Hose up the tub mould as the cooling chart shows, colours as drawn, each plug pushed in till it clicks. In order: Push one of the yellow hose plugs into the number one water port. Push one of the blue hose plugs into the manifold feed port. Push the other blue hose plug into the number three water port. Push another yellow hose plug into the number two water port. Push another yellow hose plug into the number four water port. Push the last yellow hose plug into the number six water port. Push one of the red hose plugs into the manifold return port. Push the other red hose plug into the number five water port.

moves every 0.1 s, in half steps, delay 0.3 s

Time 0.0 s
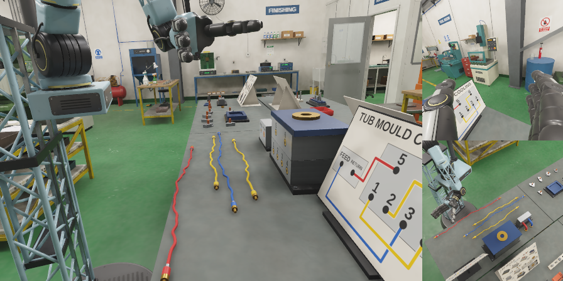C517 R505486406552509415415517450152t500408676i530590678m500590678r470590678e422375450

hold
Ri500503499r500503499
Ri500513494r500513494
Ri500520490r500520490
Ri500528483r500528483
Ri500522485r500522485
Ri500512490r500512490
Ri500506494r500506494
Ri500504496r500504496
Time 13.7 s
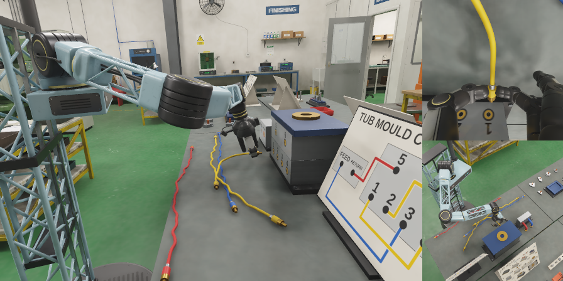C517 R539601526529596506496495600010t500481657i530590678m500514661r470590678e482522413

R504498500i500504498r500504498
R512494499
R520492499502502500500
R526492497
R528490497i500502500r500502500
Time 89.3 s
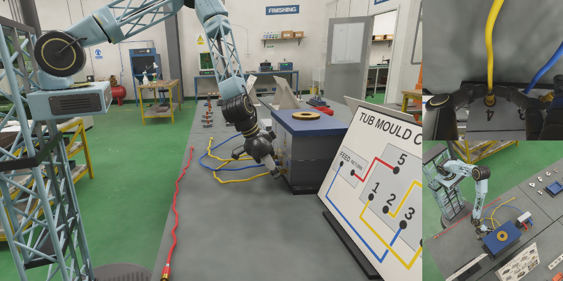C517 R551600473546588507494495600006t500480657i530619661m500510660r470619662e488437512

Ri500492505r500492505
Rt500523486i500492505m500465472r500492505
Ri500492504r500492505
Ri500492504r500493504
Ri500493504
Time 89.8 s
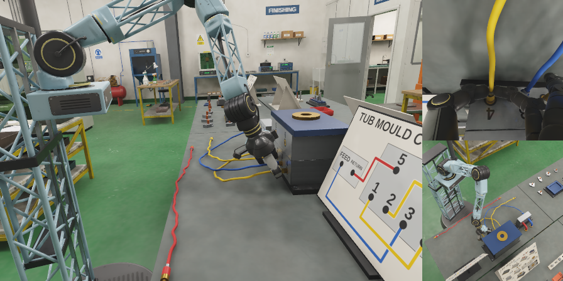C517 R552600473546589507494495600005t500481657i530607669m500510661r470607670e488437511

R512496501t500520488i500499501m500469476r500501499
R500500502t500509494i500512494m500485488r500513492
R494504502t500498500i500520488m500505498r500520486
R492504502t500494501i500516490m500511499r500521485
Rt500494501i500515488m500513500r500515489
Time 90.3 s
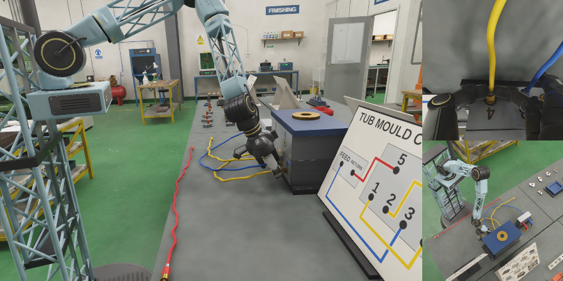C517 R552600472546588507494495600005t500482658i530599674m500510661r470600674e488437512

Rt500494501
Rt500498500m500503501
hold
hold
R490484498t500499500m500501500r500502498
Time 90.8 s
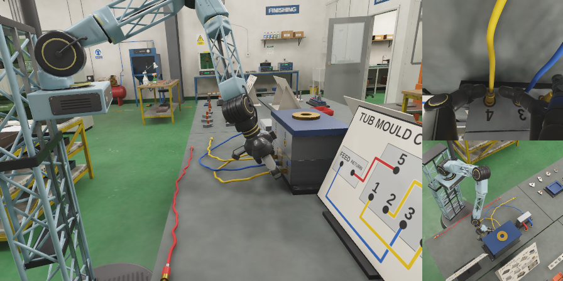C517 R551601473547588507494495600024t500476658i530623658m500523660r470624657e488437512

R480466501t500498500m500502500
R465446514500496500500
R453440528500492502500
R448448554500484502500
R448464579500478502500
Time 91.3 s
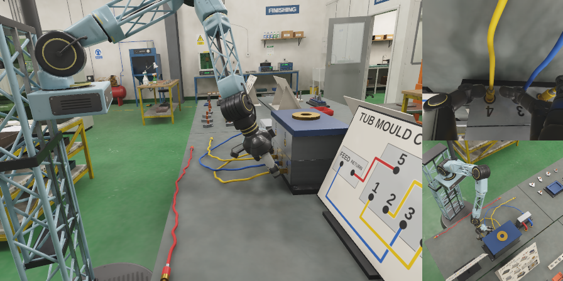C517 R548596473547588508493495600025t500475658i530624657m500523660r470623659e484431513

R452482596500474504500
R461494602500472504500
R463500602500470504500e472490545
R463502602500470504500
R463502604500470504500
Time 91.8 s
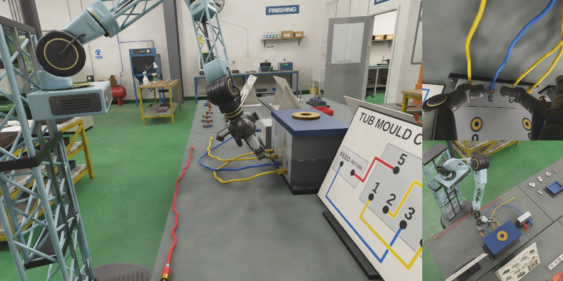C517 R535586491543589515476495597027t500474658i530624657m500524661r470623659e474420521

R465502604498470504500
R465502602498470502500
R463502602500470502500
R463502604500470504500
R465500604498472504500e470494533
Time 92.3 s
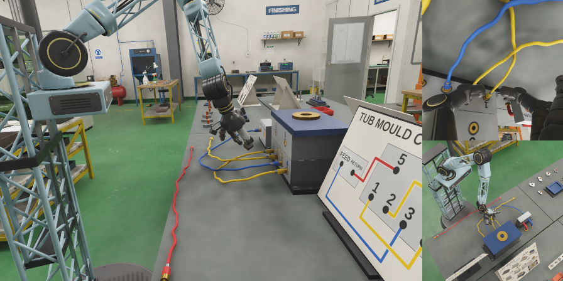C517 R525587521534590526449495586027t500474658i530624657m500524661r470623659e466418533

R465500602498472502500e468496536
R461502604498470502500e471496531
R463502602498470502500e475496527
R465500602498470504500e477498525
R463502602498470504500e479500523
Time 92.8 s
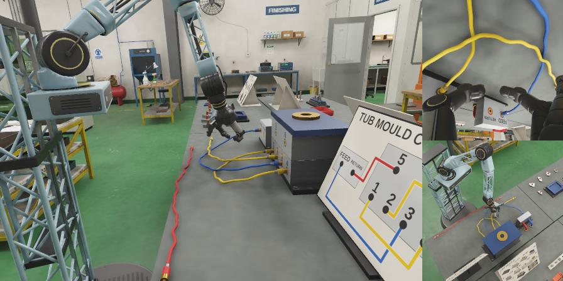C517 R515587545526591531430495571027t500474658i530624657m500524661r470623659e458416542

R463502604498470502500
R463500604500472502500
R463500604498472502500
R463502602498470502500
R465502604498470502500e476514535
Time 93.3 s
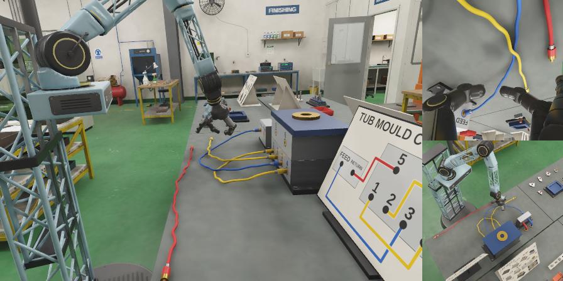C517 R504588575514593535412495548027t500474658i530624657m500524661r470623659e452416548

R465506602498470502500
R465514600498472500500
R470532586498476500500
R477550567498482500500
R488550539500488500500
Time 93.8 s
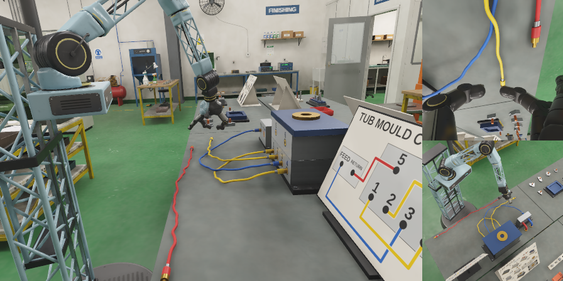C517 R495589599504594535403494525027t500474658i530624657m500524661r470623659e445420558

R495540514
R502522500
R500510498
hold
R500500498
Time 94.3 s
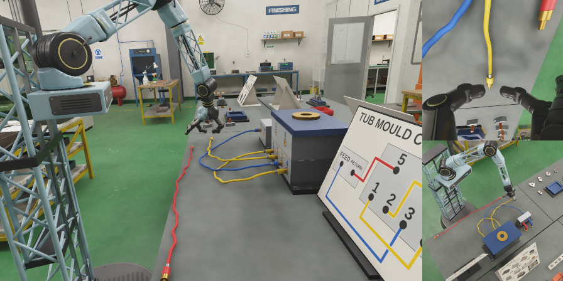C517 R491600611499594534401495513027t500474658i530624657m500524661r470623659e446431565

hold
hold
hold
R500506506
R503514512
